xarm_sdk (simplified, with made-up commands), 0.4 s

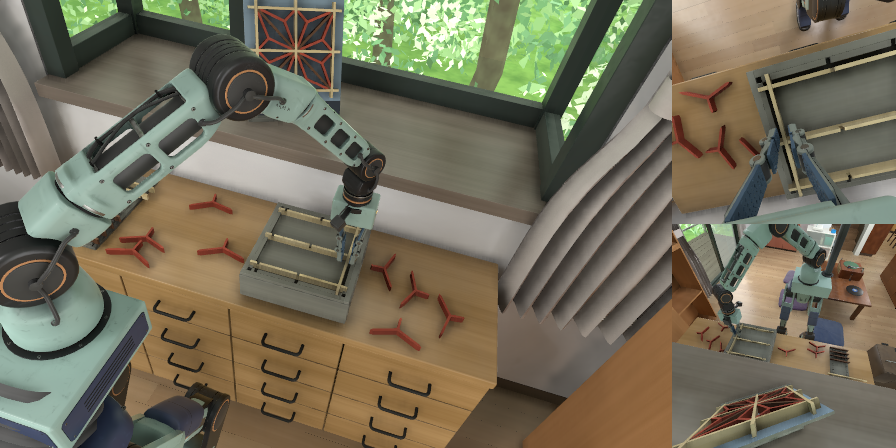R 474 -377 126, 0 -2 -100, -1 100 -2, 18. Base. Camera -269 -451 934, 71 11 -69, 26 -96 12
arm.set_servo_cartesian([474.3, -377.3, 126.4, -179.0, 0.0, -179.4])
arm.set_gripper_position(111)
base.move(0.0, 0.0, 0.0)

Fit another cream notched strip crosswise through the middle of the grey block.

arm.set_servo_cartesian([485.9, -300.5, 148.4, -179.1, -0.3, -169.4])
base.move(-0.2, 0.2, 0.0)
